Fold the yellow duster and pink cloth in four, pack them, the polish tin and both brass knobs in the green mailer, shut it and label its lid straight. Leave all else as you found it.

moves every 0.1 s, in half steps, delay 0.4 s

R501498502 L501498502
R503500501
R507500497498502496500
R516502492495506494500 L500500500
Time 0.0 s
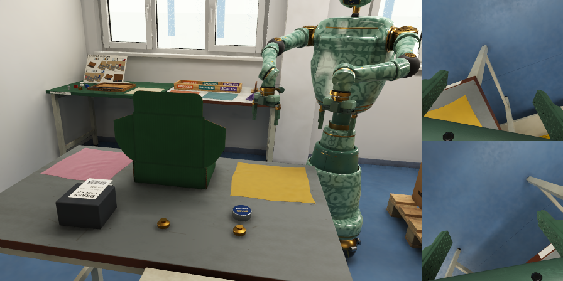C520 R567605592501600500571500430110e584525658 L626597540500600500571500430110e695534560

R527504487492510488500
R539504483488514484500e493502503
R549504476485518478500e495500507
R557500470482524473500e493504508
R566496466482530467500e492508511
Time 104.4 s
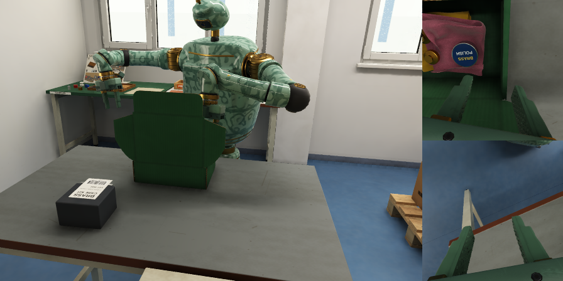C520 R391593594516598488595482475050e383544673 L502596502494599484593500463051e576556505

B499471572
B499473565
B499476557
B499481547
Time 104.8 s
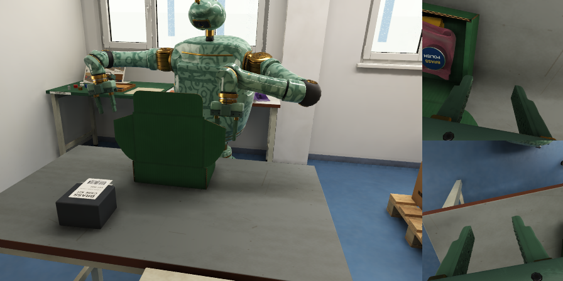C520 R393593572518598493598481499050e367544649 L523595510498599483599500487051e592556529

B499486535
B499491521
B500496509
hold
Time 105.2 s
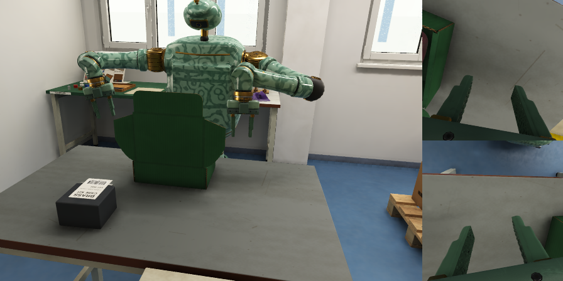C520 R396593559519598496597481514050e358544628 L534595517501599483600500502051e601556549

hold
hold
hold
hold
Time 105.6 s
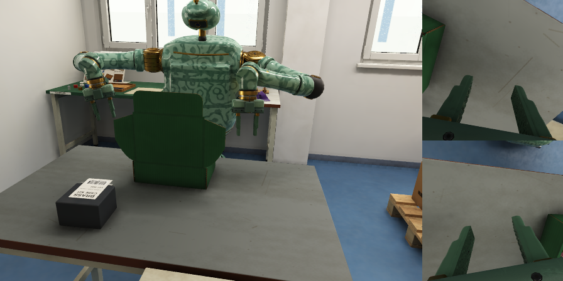C520 R397593556519598496597482517050e356544623 L537595520501599483600500506051e603556554

hold
R503496492499496498500 L498496496500506500500
R506494481496490495500 L496492491501512502500
R510492466491480491500 L489486483503522501500
R516488455489474487500 L487482477503530501500
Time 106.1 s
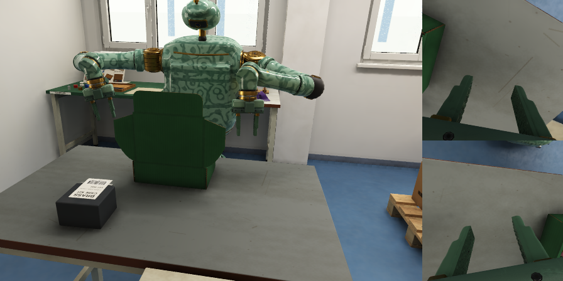C520 R397593556519598496597482517050e356544623 L537596519501599483600500506051e603556554

R517486447489470486500 L485478474503536501500
R518486445487468486500 L486478471504536503500
R519484442486468485500 L483478470502538504500
R519484442484470486500 L483478470501538502500
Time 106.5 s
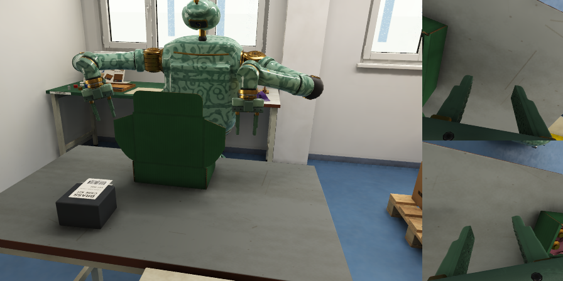C520 R400591547528596494591476534050e357544619 L535592515498599485599500487051e601556552

R518484445482470486500 L484478472499536503500
R518484445480472485500 L484478472498536505500e476510487
R518484445480472485500 L484478472498538505500e476512487
R518484445480472485500 L483478470496538506500e473508486
